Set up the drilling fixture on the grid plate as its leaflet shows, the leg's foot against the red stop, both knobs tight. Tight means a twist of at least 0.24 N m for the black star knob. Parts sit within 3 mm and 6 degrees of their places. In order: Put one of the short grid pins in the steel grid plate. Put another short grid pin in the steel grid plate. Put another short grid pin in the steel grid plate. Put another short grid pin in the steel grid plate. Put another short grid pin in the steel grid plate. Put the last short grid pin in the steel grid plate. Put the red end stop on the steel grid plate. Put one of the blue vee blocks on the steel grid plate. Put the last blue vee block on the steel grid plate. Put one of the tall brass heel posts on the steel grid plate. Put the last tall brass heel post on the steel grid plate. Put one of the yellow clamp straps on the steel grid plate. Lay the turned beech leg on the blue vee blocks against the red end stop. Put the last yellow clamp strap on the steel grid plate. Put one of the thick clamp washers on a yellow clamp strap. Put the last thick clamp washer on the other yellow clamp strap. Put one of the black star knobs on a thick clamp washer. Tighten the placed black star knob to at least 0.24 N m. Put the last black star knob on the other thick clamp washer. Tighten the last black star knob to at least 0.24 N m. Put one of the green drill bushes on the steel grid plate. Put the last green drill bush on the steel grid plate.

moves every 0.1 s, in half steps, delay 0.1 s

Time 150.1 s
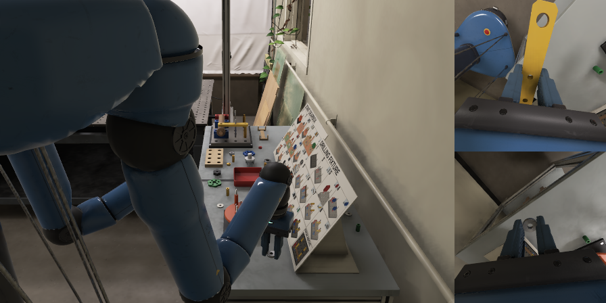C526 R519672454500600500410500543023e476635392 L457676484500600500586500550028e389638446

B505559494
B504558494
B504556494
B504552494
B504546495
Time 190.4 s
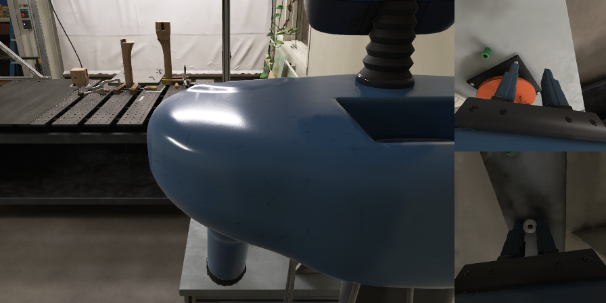C526 R607704543500600500400500502022e606641464 L486684513498598520421487560040e493664432

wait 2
R500466500
R500432500
R500422498
R497426495
R488444489
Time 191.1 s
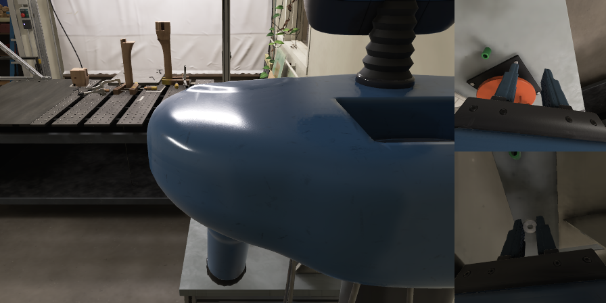C526 R607688543500600500400500502022e605641464 L486684513498598520421487560040e493664432

R480468481
R478500477
R480520479
R488516489
R497504497
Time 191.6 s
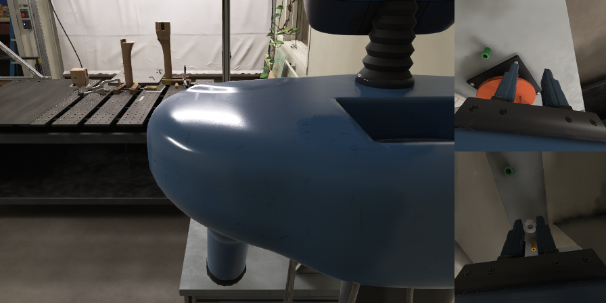C526 R602687538500600500400500502022e603645460 L486684513498598519421487560040e493664432

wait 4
R500500500
hold
hold
hold
R500496500 L500496500
R500488500e500490500 L500488500e500490498
R500476500e500476500 L500476500e500478498
R500466500e500466500 L500466498e500466498
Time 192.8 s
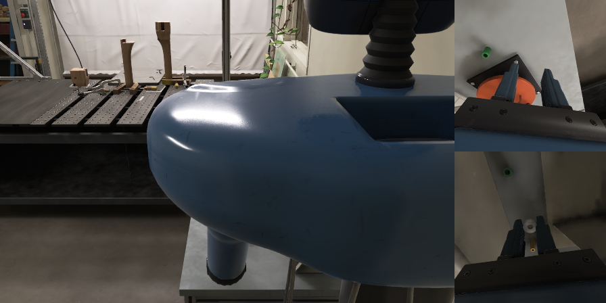C526 R602685539500600500400500502022e603642461 L486682513498598520421487560040e493662432

R500458498e500460500 L500458498e500462500
R500448498e500458502 L500448498e500458502
R500450500e500458502 L500450500e500458502
R500458500e500458502 L500458500e500460500
R500462500e498460500 L500462500e500460498
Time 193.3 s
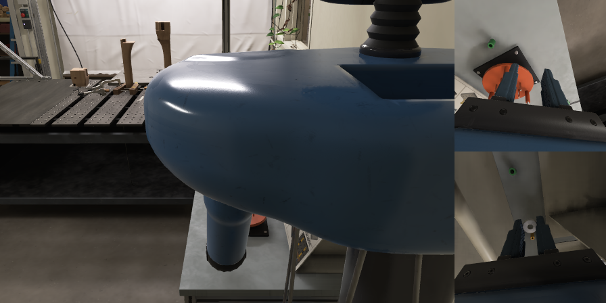C526 R602673539500600500400500502022e603633461 L486671513498598520421487560040e493653432

R500460500e498460500 L500460500e500460498
R500458500e498460500 L500458500e500460500
R500460500e498460500 L500460500e500462498
R500460500e498460500 L500460500e500462498
R500460498e498462500 L500460500e500462498
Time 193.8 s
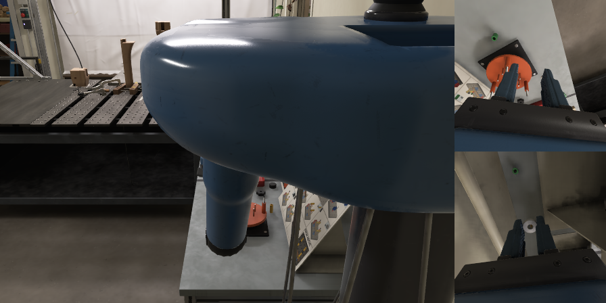C526 R602662539500600500400500502022e603621461 L486659513498598520421487560040e493641432

R500460498e498462500 L500460500e500462498
R500462500e498460500 L500462500e500462498
R500460500e500460500 L500462498e500462498
R500460500e498462500 L500462498e500462498
R500460500e498462500 L500460500e500462500
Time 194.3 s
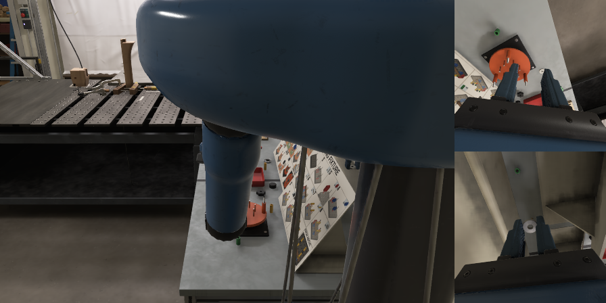C526 R602650539500600500400500502022e603608461 L486647513498598520421487560040e493628432

R500462500e498462500 L500460500e500462500
R500468498e498464498 L500466500e501464496
R500478498e499468496 L500478500e500468492
R500488500 L500490500e501482494
R500496500
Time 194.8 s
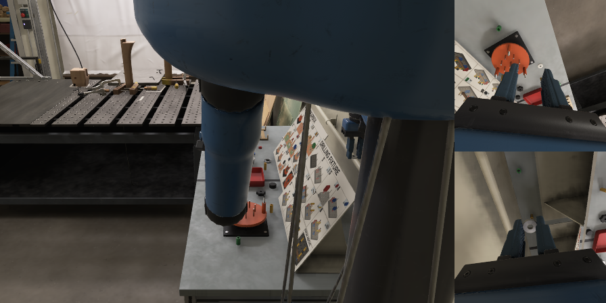C526 R602642539500600500400500502022e603599461 L486639513498598520421487560040e493619432

hold
L500498500
hold
R498496500
R488486497500492498500
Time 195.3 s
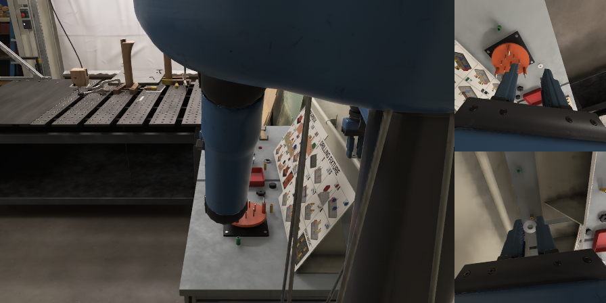C526 R602642539500600500400500502022e603599461 L486639513498598519421487560040e493620432

R476470499500480498500
R449456501502460500500
R421448503502442500500
R422464501500442500500
R437488499498452500500
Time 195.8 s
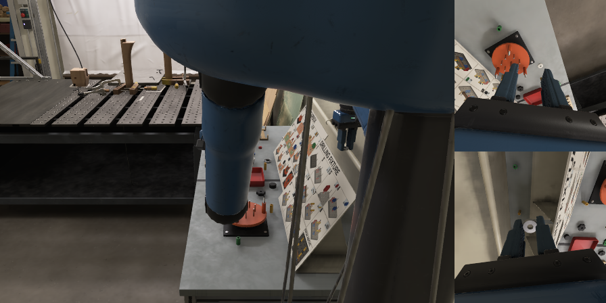C526 R589632539500600501406501467022e596597463 L486639513498598519421487560040e493620432

R464500498498470500500
R488500499
hold
hold
hold
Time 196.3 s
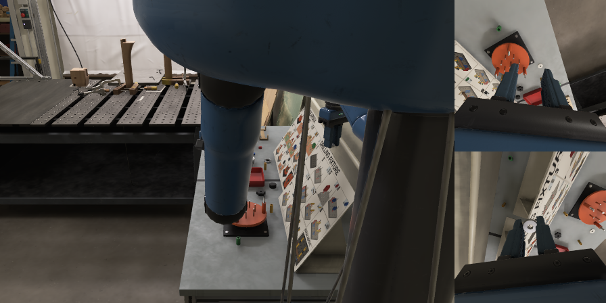C526 R582632539501600500413501450022e593596463 L486639513498598519421487560040e493620432

hold
hold
B499503499
B499508497
B498513495
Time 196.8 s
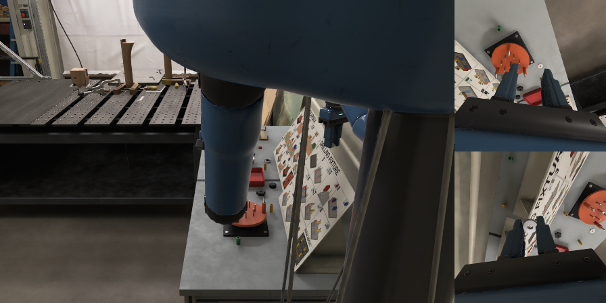C526 R582632539500600500413500451022e592596463 L485639513498598519422487561040e491620432

B497517493
B496521492
B496526490
B496530489
B495533487
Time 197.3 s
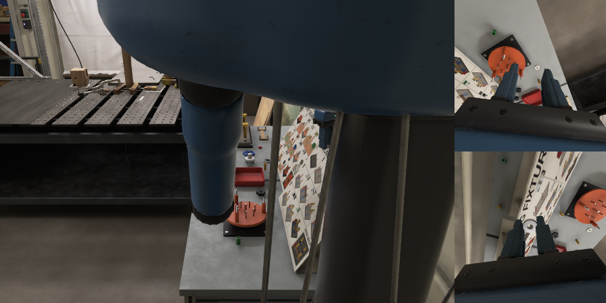C526 R575632536500600500412501453022e582596459 L478639513499598520424487563040e481620432

B494536486
B494540484
B494543483
B493546482
B492549481
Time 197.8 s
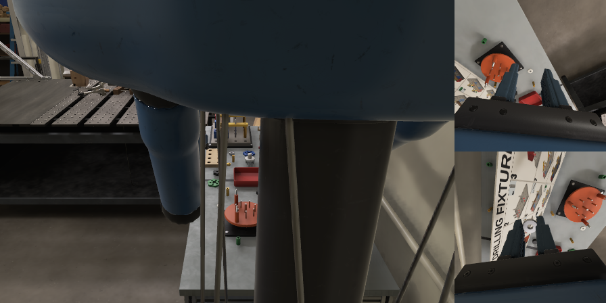C526 R564632531500600500409500458022e569596455 L466639514500598520427487567040e466620432

B492551480
B492553479
B492554479
B492555478
B492556478
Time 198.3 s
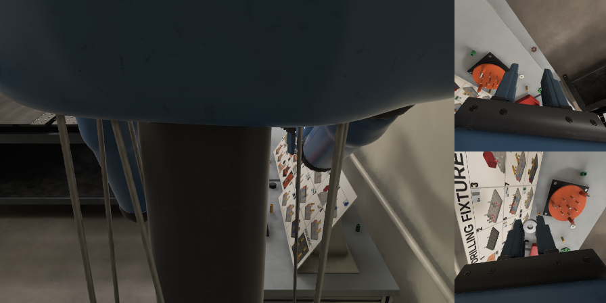C526 R546632525501600500406501466022e541596448 L446639516502598520433487573040e437620435

B492557478
B492557478
B491557478
R500500500 B491556478
B492555478
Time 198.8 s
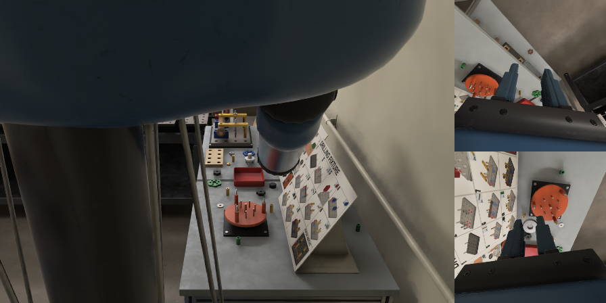C526 R526632521501600500403501475022e516596444 L427639521503598519440487579040e410620441

B492554479
B492553480
B493550480
B493548481
B493545483
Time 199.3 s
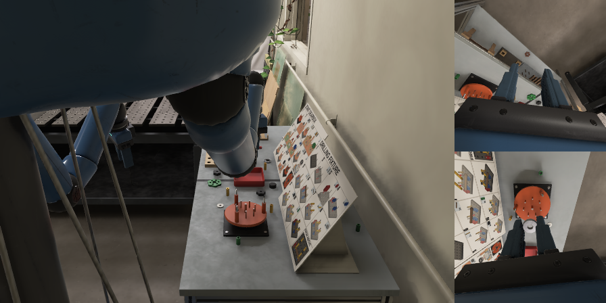C526 R509632518501600500402501482022e492596443 L410639526505598519446487583040e387620448

B493543484
B494539484
B495536486
B495532488
B495528489
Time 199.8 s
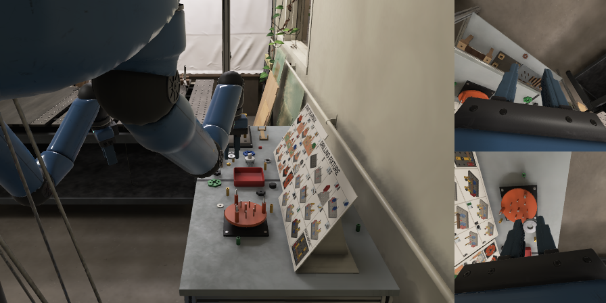C526 R495632517501600500401501488022e475596443 L396639531506598519451487586040e370620454

B496524490
B497520492
B497516494
B498511496
B499507497
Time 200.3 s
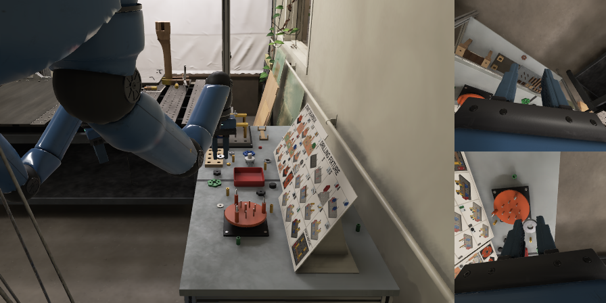C526 R488632517501600500400501492022e466596444 L390639534507598518454487588040e362620457

hold
B501501499
B503502499
B504504498
B505506497
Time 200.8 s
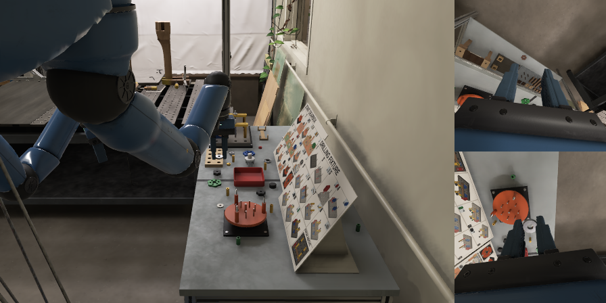C526 R488632518500600500400500492022e466596445 L390639535507598519455486588040e361620459

B507508496
B509510495
B510512494
B512513493
B513514492
